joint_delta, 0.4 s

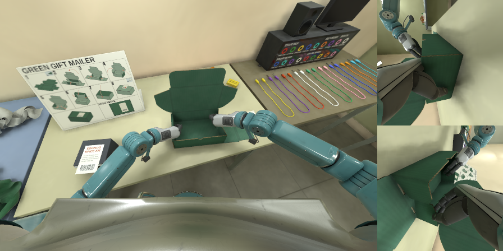R joints 33 48 -52 115 40 -36 -52, 493 -139 77, 75 -1 -66, -3 100 -4, 7, tips 15 34 125, 21 57 126, 5 55 124. L joints 6 22 -31 115 26 -42 -63, 453 76 36, 72 0 -69, -11 99 -11, 11, tips 14 -35 124, 21 -62 125, 4 -59 126. Torso joints 323. Base. Head 0 57. Camera 132 0 565, 54 0 -84, 0 -100 0

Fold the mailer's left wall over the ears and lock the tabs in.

R544548533510662450557513t500495500i500507499m499509501 L505514498495518510493489t504474489i499516493m501509495
